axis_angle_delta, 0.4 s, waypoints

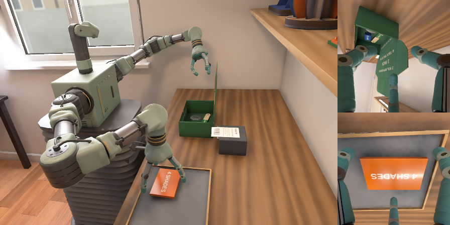R 412 -322 47, 0 0 -100, 55 83 0, 142, tips 0 -80 146, 69 40 146, -69 40 146. L 529 357 211, 25 -59 -77, 58 72 -36, 68, tips 0 42 146, 36 -21 146, -36 -21 146. Base. Camera 596 -934 622, -19 87 -46, 98 18 -7

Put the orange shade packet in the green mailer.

right position: 0.0 0.0 -1.8; rotation: 0.50 -0.83 -0.25 0.1; thumb: 0.0 0.0 0.0; index: 0.0 0.0 0.0; middle: 0.0 0.0 0.0
left position: 0.0 0.0 0.0; rotation: -0.75 -0.66 -0.12 0.1; gripper: 6.8; thumb: 0.0 0.0 0.0; index: 0.0 0.0 0.0; middle: 0.0 0.0 0.0
base: 0.0 0.0 0.0
